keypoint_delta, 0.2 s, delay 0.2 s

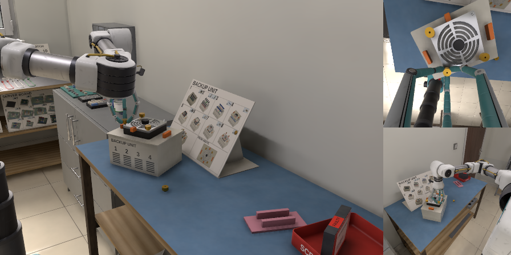R -244 460 1328, 0 100 0, 14 0 -99, 16, tips 0 -15 199, 12 7 199, -12 7 199. Base. Camera 1463, 0 35 94, 100 -1 0

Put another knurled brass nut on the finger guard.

R499504500503500486499500515t500513496i481492493m519489492
